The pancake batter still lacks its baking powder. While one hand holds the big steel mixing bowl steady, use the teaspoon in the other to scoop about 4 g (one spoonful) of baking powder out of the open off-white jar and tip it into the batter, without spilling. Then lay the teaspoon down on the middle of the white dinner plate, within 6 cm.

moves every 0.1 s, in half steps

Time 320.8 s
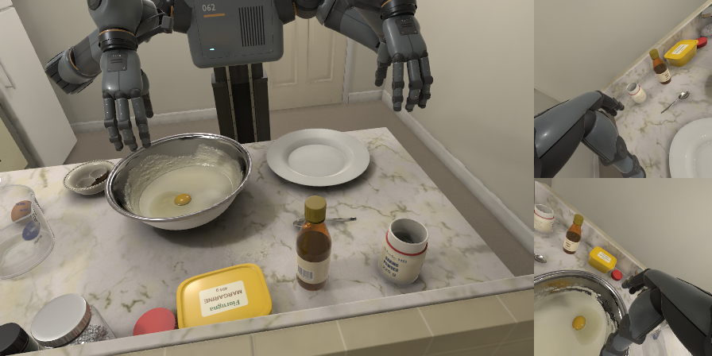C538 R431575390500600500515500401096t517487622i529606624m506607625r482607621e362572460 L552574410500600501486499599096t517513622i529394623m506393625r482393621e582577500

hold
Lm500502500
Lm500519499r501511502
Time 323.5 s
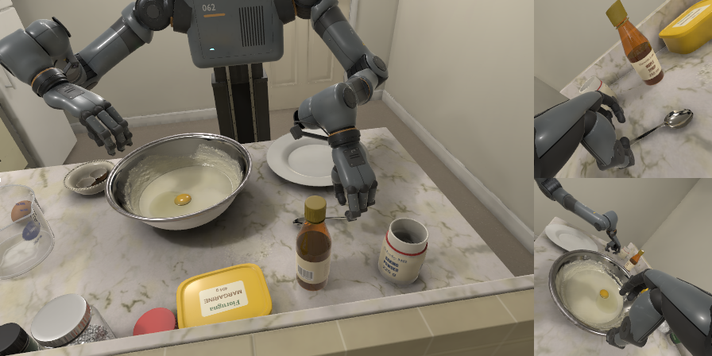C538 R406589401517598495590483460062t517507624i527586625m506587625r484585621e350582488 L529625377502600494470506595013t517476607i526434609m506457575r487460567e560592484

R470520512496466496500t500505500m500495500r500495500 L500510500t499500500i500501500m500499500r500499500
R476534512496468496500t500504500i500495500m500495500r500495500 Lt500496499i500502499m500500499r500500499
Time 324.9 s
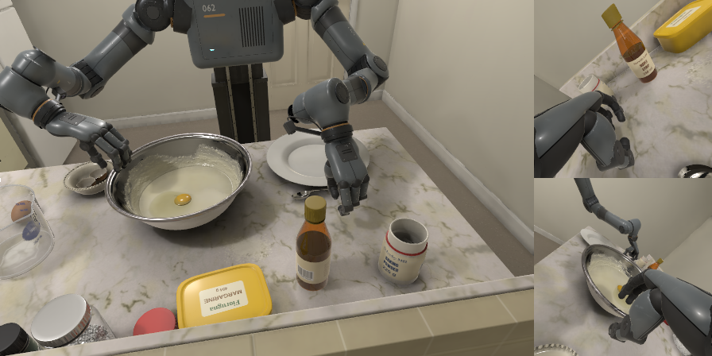C538 R402603403520598496596479483046t517515624i526578625m506578625r485579621e353587489 L525623383502600499469501595017t517477608i526430609m506456575r487460567e561592484

L461474557518500500500t500505500i500495500
L459472559520498500500t500504500
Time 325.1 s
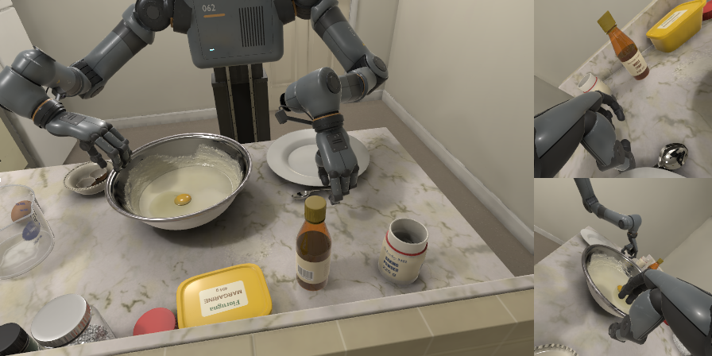C538 R402603403520598496596479483046t517515624i526578625m506578625r485579621e353587489 L521620390502600506469495595021t517480608i526428609m506456575r487460567e561593485

L457474557522498500500t500505500i500495500
L457476555522498498500t500505502i500497501
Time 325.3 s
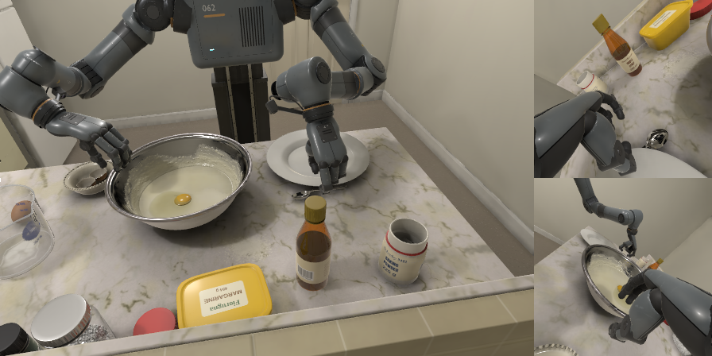C538 R402603403520598496596479483046t517515624i526578625m506578625r485579621e353587489 L516617396502599513468488594025t517483608i527425609m506456575r487460567e559593484

L455486551526498498500t500504501i500495501
L451502545530498500500t500506506i500493506
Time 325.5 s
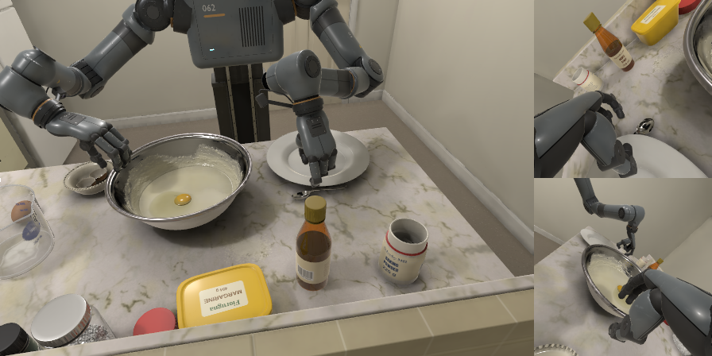C538 R402602403520598496596479483046t517515624i526578625m506578625r485579621e353587489 L511616402502597523467479592029t517485609i527423610m506456575r487460567e557593482

L458510531528498500500t500504503i500495503
L468512520522498500500t500505506i500494507
